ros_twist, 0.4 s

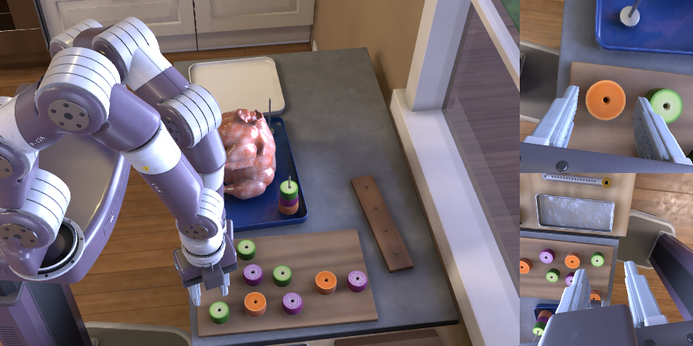R 334 -204 1134, 0 0 -100, -89 -45 0, 40. L 298 79 869, -3 37 -93, 99 11 1, 60. Base. Camera 465 -837 2195, -4 65 -76, 100 7 0

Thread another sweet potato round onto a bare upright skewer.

right_twist: {linear: {x: 0.000, y: 0.000, z: 0.000}, angular: {x: 0.00, y: 0.00, z: 0.00}}
right_gripper: {position: 0.040}
left_twist: {linear: {x: 0.000, y: 0.001, z: -0.022}, angular: {x: 0.01, y: -0.01, z: 0.02}}
left_gripper: {position: 0.060}
cmd_vel: {linear: {x: 0.000, y: 0.000}, angular: {z: 0.000}}
